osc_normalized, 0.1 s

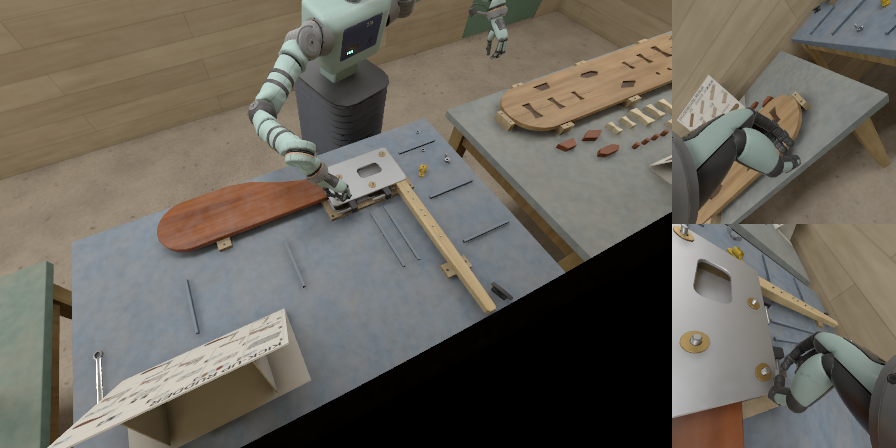R 568 -477 59, -1 0 -100, 86 51 0, 4, tips 15 27 90, 16 49 91, 5 38 52. L 467 355 150, 0 0 -100, -98 20 0, 12, tips 13 -27 104, 18 -52 105, 3 -52 105. Base. Camera 1018 -820 845, -42 31 -85, 62 78 -3

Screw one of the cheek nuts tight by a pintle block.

[-0.012, 0.013, 0.002, 0.000, 0.000, 0.000, 1.00, 0.000, 0.000, 0.000, 0.000, 0.000, 0.000, 0.000, 0.000, 0.000, 0.000, 0.000, 0.000, 0.000, 0.000, 0.000, 0.68, 0.000, 0.000, 0.000, 0.000, 0.000, 0.000, 0.000, 0.000, 0.000, 0.000, 0.000, 0.000]
